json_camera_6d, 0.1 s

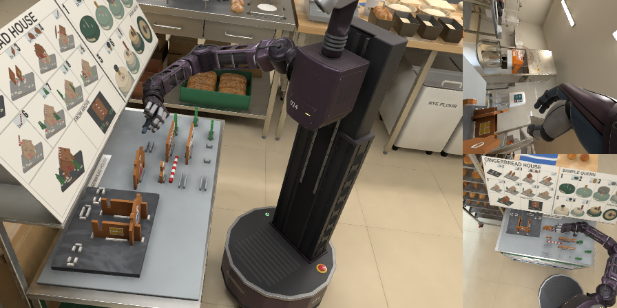R -238 -72 1112, -33 82 -47, 68 -14 -72, 28, tips 12 19 105, 20 60 105, 6 59 105, -8 34 56, -18 33 50. Base. Camera 855, 11 -77 -63
{"arm": {"position": [-0.238, -0.072, 1.112], "rotation": [0.648, 0.563, 0.512, 0.684, -0.135, -0.717], "gripper": 0.028, "thumb": [0.012, 0.019, 0.105], "index": [0.020, 0.060, 0.105], "middle": [0.006, 0.059, 0.105], "ring": [-0.008, 0.034, 0.056], "little": [-0.018, 0.033, 0.050]}, "base": [0.000, 0.000, 0.000]}

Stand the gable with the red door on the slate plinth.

{"arm": {"position": [-0.237, -0.072, 1.111], "rotation": [0.648, 0.563, 0.513, 0.685, -0.134, -0.717], "gripper": 0.028, "thumb": [0.013, 0.019, 0.105], "index": [0.020, 0.060, 0.105], "middle": [0.006, 0.060, 0.105], "ring": [-0.008, 0.034, 0.055], "little": [-0.018, 0.033, 0.050]}, "base": [0.000, -0.031, 0.067]}
